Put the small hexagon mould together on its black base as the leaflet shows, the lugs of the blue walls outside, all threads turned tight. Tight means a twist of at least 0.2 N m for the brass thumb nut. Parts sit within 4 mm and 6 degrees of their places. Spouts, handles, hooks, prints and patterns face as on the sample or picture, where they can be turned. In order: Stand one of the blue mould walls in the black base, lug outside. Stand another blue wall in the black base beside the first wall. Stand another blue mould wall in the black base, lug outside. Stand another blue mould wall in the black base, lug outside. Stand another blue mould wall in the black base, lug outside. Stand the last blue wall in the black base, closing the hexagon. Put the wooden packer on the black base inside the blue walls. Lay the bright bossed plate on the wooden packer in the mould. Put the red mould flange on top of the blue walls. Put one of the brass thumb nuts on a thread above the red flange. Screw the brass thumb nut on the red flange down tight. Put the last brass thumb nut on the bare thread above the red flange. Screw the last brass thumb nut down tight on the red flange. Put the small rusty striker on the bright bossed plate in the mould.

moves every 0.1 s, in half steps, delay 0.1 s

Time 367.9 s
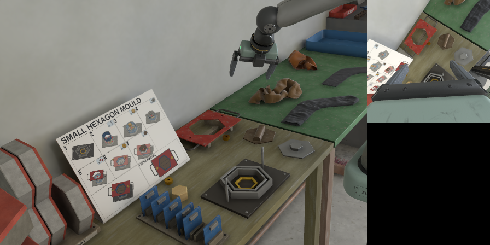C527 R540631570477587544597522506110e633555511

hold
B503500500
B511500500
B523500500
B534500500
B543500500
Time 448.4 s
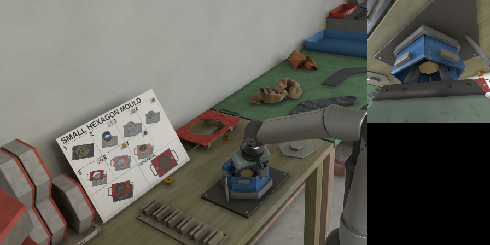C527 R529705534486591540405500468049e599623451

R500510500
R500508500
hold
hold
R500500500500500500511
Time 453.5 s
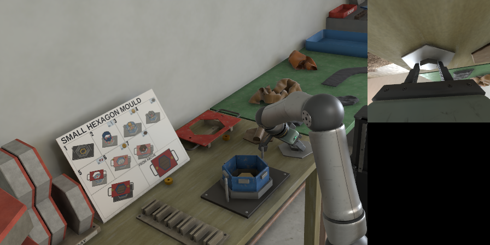C527 R583712584553576537442500582041e575627484

R500500500500500500490
R500488500500500500490
R500468500500500500490
R496438496
R488410489
R477398480500498500500
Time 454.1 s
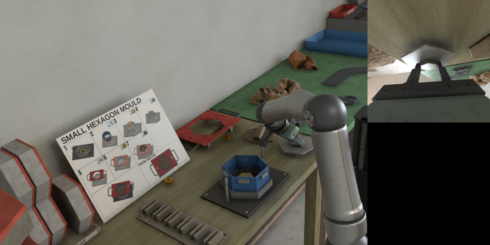C527 R582706583552577537443500582042e576626482

R464404468500494500500
R451418458501490499500
R441432446501490499500
R431448438501490499500
R427462434500490500500
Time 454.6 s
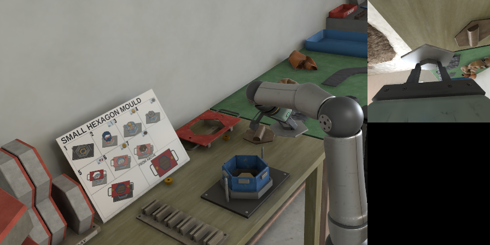C527 R572682573550577540438500578042e582623470

R425474431500490500500
R423478429500490500500
R422482428501490499500
R422486428501490499500
R422492428500488500500
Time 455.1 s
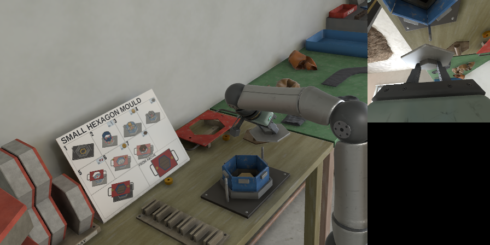C527 R551675554546577544431500572042e586622462

R422502428500488500500
R429520432500492500500
R439544444500494500500
R461552462
R481548482
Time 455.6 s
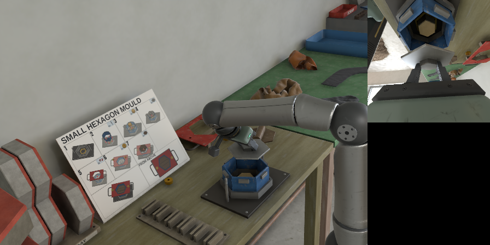C527 R532680536542577548425500566042e584622461

R495532494
R499512499
R500500500
hold
hold
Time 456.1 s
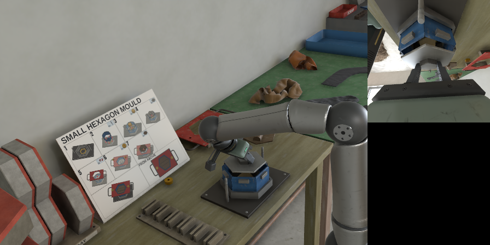C527 R530688534542577548424500565042e582622462

hold
R500504497501498499500
R500512497
R499512499
R500512500501500499500
R500518500
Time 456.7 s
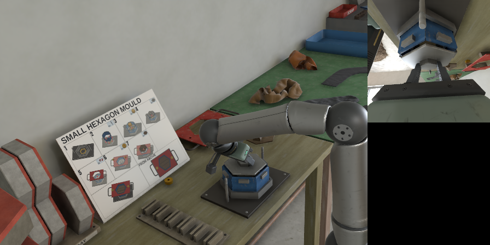C527 R530690534542577549424500565042e582623462

R499526499
R499530499
R500532500
R500528500
R501520499
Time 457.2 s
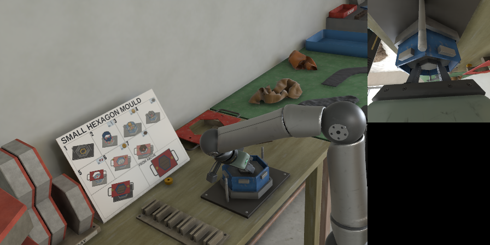C527 R530698534542576549424500565042e580623464

R500512497
R499506499
hold
R500498500
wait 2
R501502501500500500510
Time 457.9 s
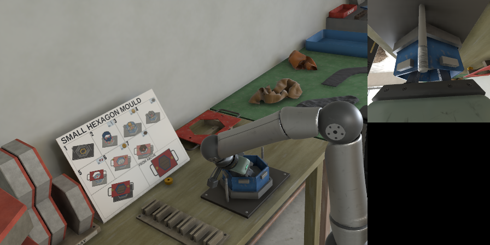C527 R530702534542576549424500565042e578623464

hold
hold
hold
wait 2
R500498500
R500488500e501486499
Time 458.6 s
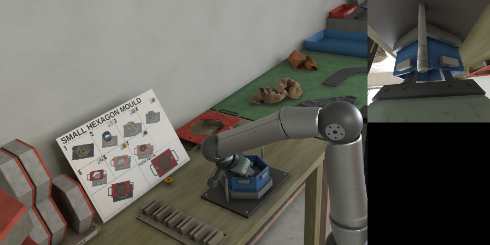C527 R530702534542576549424500565052e578623464

R500472500e501470499
R499458499e503460497
R500448500e506458497
R500450500e504458499
R500460500e501460499
